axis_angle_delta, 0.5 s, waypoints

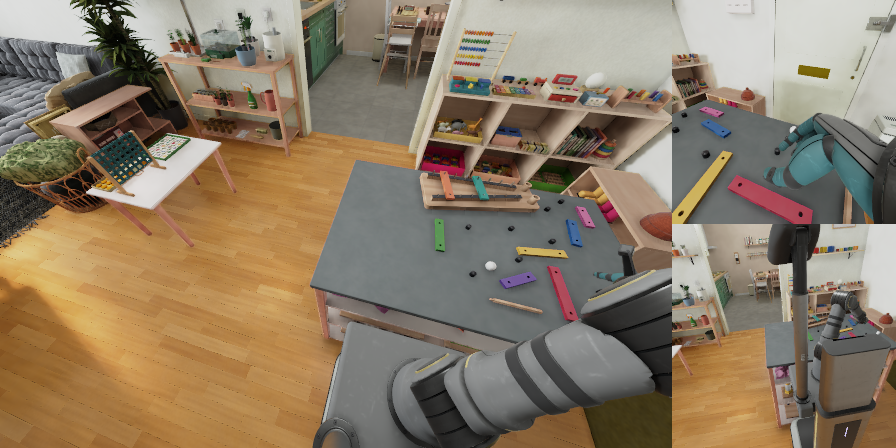R 415 -411 145, 64 0 -77, 0 -100 0, 18, tips 13 18 104, 12 61 105, 6 36 62. Base. Head 15 52. Camera 12 177 661, 59 16 -79, 26 -97 0

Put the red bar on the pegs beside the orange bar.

position: 0.1 0.0 -10.2; gripper: 2.6; thumb: -0.1 -0.5 0.0; index: 0.0 0.5 0.0; middle: 0.0 0.0 -0.1
base: 0.0 0.0 0.0
head: -0.1 0.0
